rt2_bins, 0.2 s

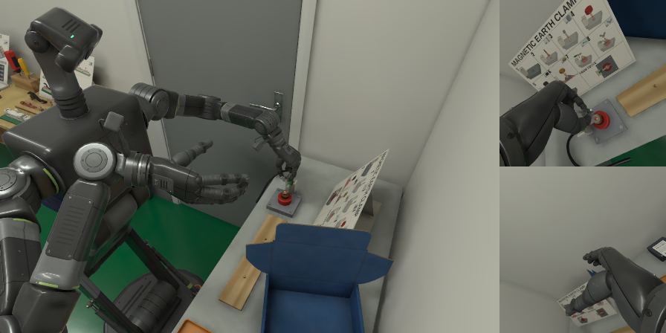R 423 -16 565, 40 90 -13, 90 -42 -13, 96, tips 15 -12 123, 21 106 124, 4 106 125, -13 107 122, -28 104 102. L 406 418 158, -5 0 -100, -100 2 5, 5, tips 15 -32 124, 15 -60 125, 7 -45 63, -10 -43 56, -22 -42 51. Base. Camera 678 -413 962, -34 67 -66, 89 45 0

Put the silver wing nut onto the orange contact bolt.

0 128 128 128 128 128 128 0 128 128 128 128 128 128 128 128 128 128 128 128 128 128 128 127 135 122 129 121 121 255 128 128 128 128 128 128 128 128 128 128 128 128 128 128 128 128 128 128
